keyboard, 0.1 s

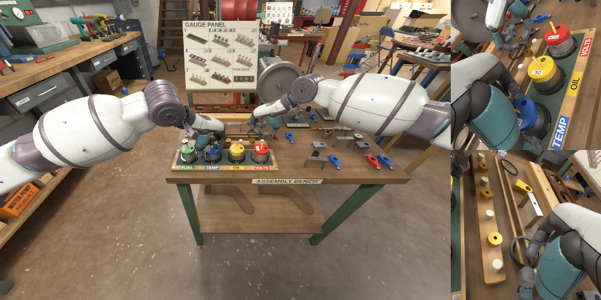R 153 432 561, 0 100 0, -82 0 57, 6, tips 24 39 133, 26 77 136, 9 55 92. L -46 405 427, 0 100 1, -70 1 -71, 44, tips 21 -14 153, 21 -102 155, 9 -54 91. Base. Head 0 43. Camera 447, 0 68 73, 100 0 0

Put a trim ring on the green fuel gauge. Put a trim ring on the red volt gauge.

R> r13 x1 L> a3 r15 w5 q2 middle 0 0 1
